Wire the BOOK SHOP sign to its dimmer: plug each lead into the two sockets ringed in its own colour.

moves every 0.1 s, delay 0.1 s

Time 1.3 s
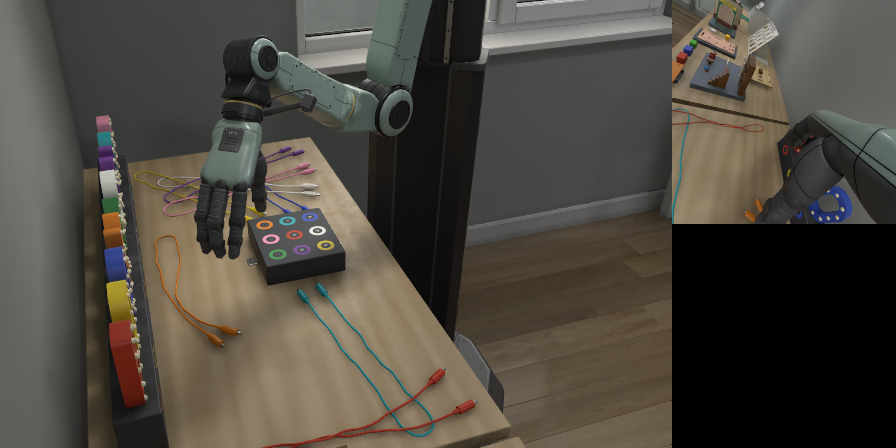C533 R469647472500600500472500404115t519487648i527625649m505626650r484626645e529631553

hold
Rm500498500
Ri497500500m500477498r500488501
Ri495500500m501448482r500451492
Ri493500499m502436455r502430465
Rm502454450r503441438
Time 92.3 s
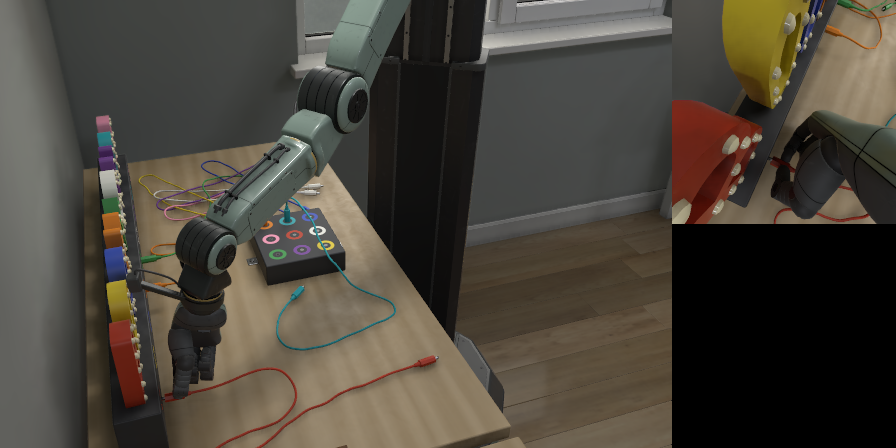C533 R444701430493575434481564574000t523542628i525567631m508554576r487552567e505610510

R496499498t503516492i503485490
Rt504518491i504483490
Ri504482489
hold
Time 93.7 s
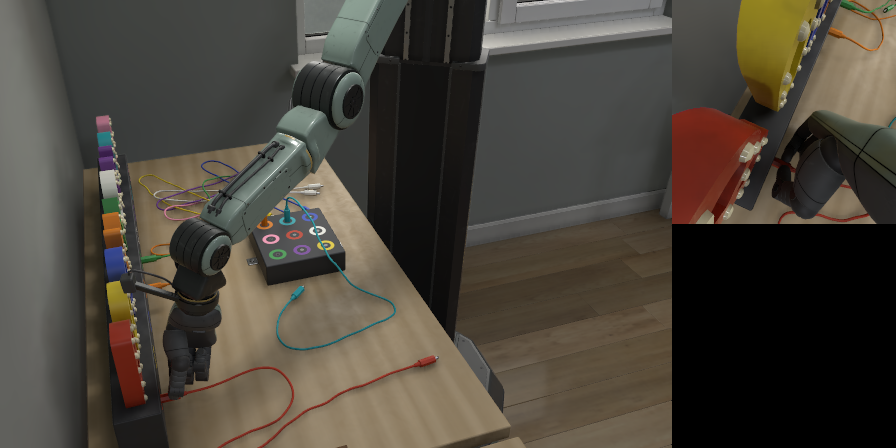C533 R442701429494575434481564574000t522542628i525567631m508554576r487552567e503607509

R492498496
R490498496
R489498496t503518491
R489498495
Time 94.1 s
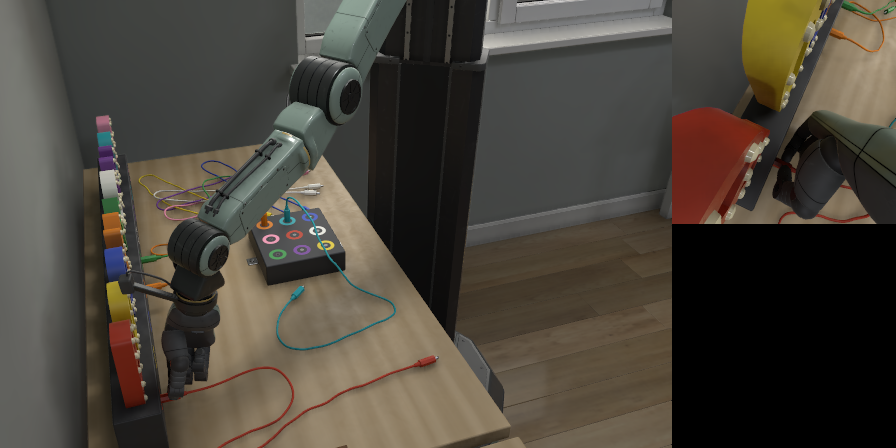C533 R442701429494575434480564575000t521542628i525567631m508554576r487552567e502605507

R489498495
hold
hold
hold
R495498497t503509496i502490495
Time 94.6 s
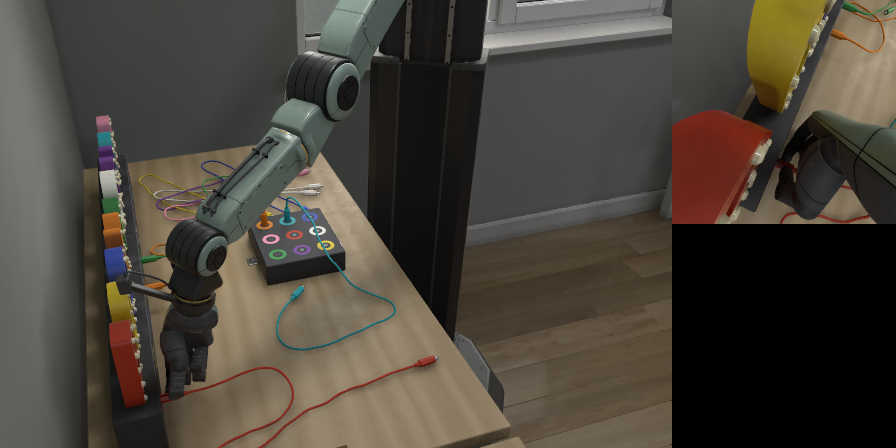C533 R441701429494575434481564575000t518543627i524567631m508554576r487552567e501602506

R500498499t501500500i500499500
R500498499t500499500i500501500
hold
R499498499t500499499i500500499
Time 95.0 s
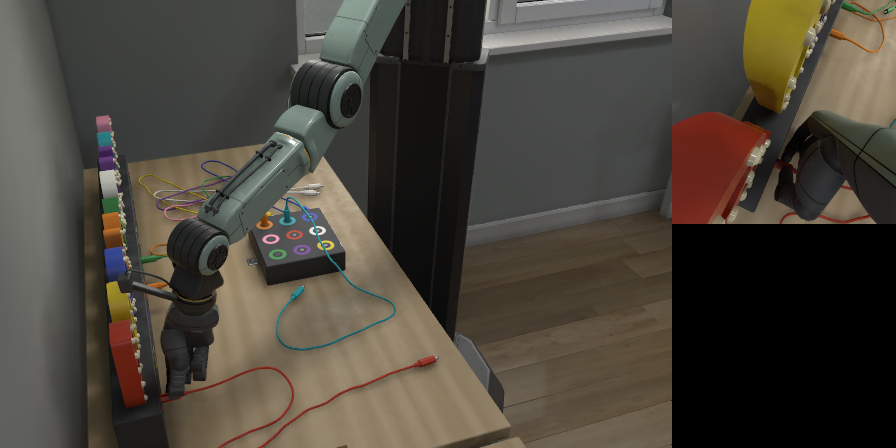C533 R441701429494575434481564575001t518541628i524568632m508554576r487552567e503606508

R501498500i500500499
R502496503t500495500i499504499m500500501r500500501
R503493506t502493501i499509499m500499506r500498505
R506491510t503495501i499509499m500498509r500499506
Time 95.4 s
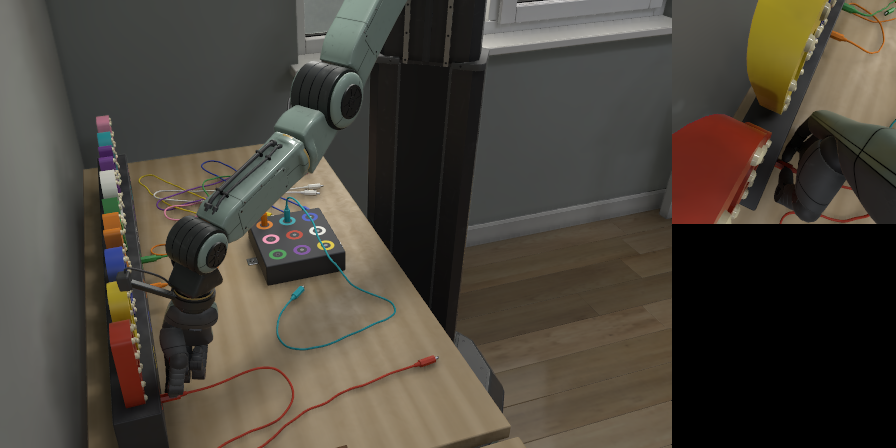C533 R441700429494575434480564574004t518539627i524571631m508554576r487552568e503608509

R510489513t503499501i500504500m500498509r500499506
R513489515m500500507r500499506
R514491514i500498500m500501505r500498505
R511494510t501500500r500498504
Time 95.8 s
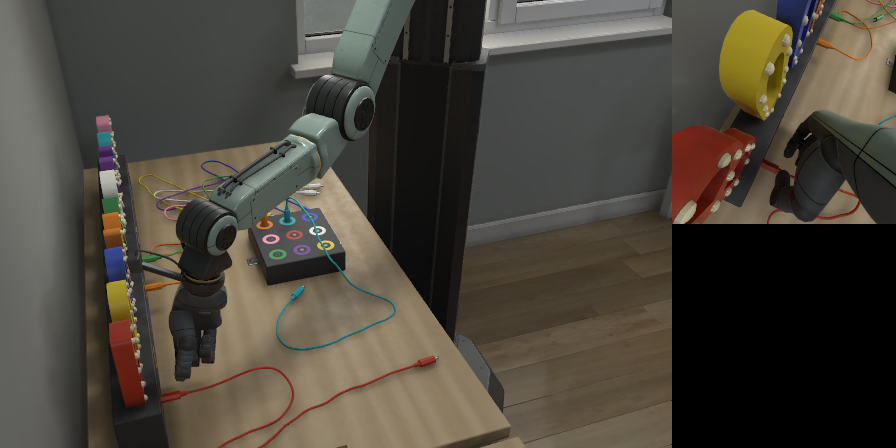C533 R445695435494575434480564574011t521535629i524578631m508552586r487550575e510617518

R507497505
R504499502
R501500500r500500501
hold
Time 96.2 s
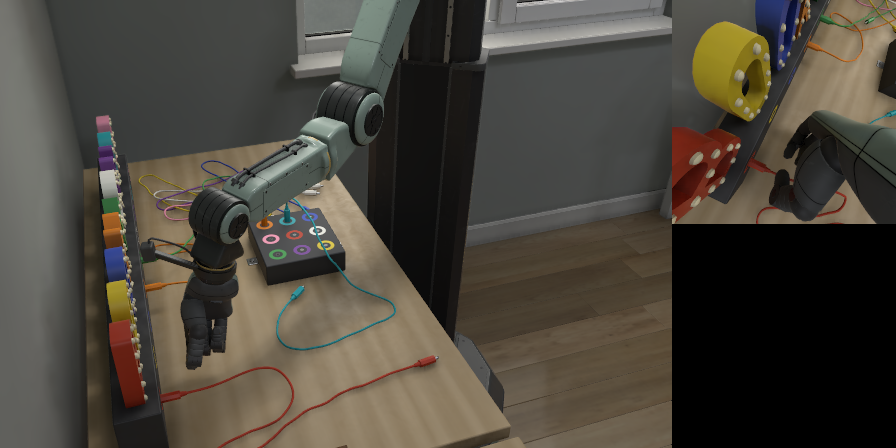C533 R449693437494575434480564574011t522535629i523577630m508553589r487548579e513621522

hold
hold
R500493500
R501486500
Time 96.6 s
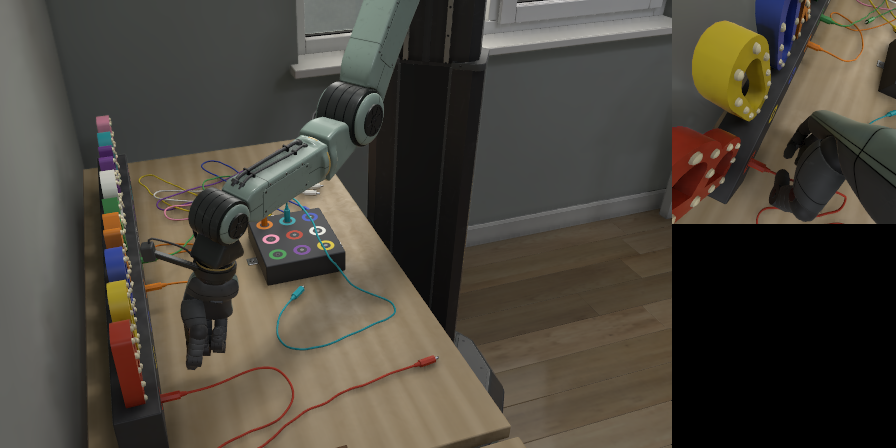C533 R449693438494575434480564574011t522535628i523577630m508553589r487548580e513621522

R504481501500496499500
R509479503500491499500
R513479504500487498500
R516482505500483497500
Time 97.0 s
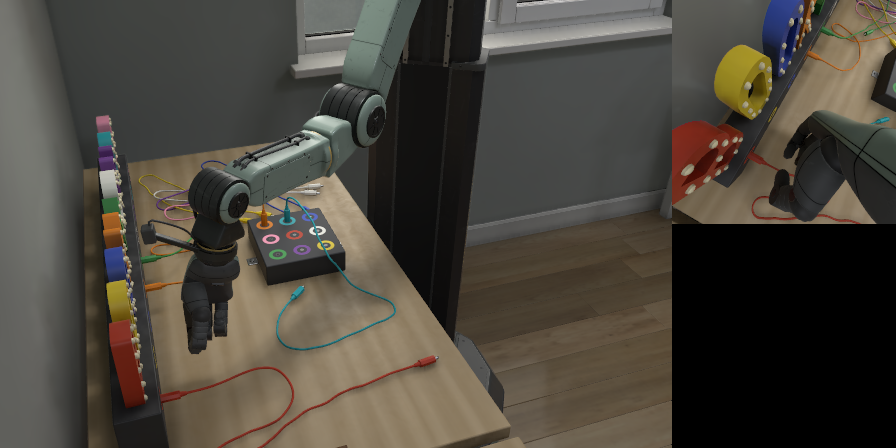C533 R452684438501575434474564572011t522535628i523577630m508553589r487548580e514622524

R519487505500481497500
R520492506500481498500
R520495506499481498500
R520497506499481498500
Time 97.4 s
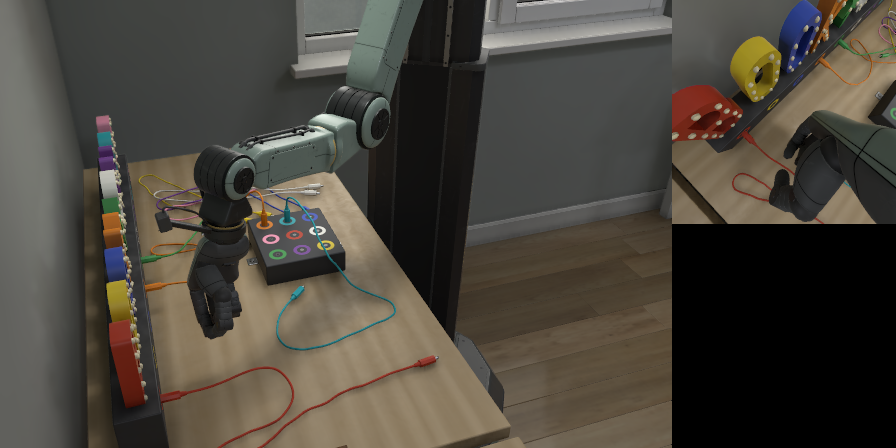C533 R461679441522575437457565563011t522535628i523577630m508553589r487548580e517625527

R518498505499481498500
R518499505498481498500
R518499505498482498500
R518500505498482498500
